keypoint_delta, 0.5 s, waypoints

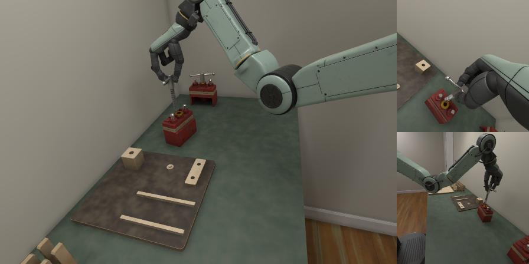R -115 236 705, 0 100 0, -99 0 17, 12, tips 20 39 148, 30 68 149, 7 71 150, -13 52 68. Base. Camera 1302, -5 54 84, 100 9 0

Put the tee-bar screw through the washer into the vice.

R510517510489500503512500499t500517495i498492497m500490495r500500500 B500500500
